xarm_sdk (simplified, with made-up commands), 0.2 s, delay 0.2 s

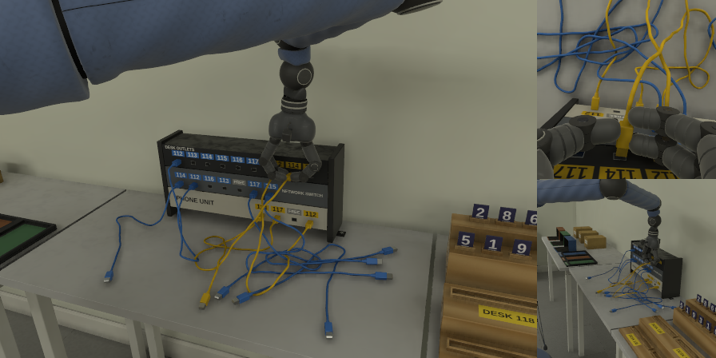R 786 -407 185, 1 10 -99, -3 99 10, 6, tips 0 -17 158, 15 11 159, -15 13 161. Base. Camera -197 -680 624, 87 29 -39, 30 -95 -4
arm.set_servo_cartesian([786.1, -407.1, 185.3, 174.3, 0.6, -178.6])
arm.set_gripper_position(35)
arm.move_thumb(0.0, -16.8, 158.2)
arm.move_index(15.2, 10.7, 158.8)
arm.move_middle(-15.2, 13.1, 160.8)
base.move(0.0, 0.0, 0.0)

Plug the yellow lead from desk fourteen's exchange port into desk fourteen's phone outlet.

arm.set_servo_cartesian([791.7, -407.8, 184.2, 174.3, 0.6, -178.6])
arm.set_gripper_position(0)
arm.move_thumb(0.0, 3.6, 145.3)
arm.move_index(15.2, -3.4, 149.8)
arm.move_middle(-15.2, -6.1, 149.9)
base.move(0.1, 0.0, 0.0)
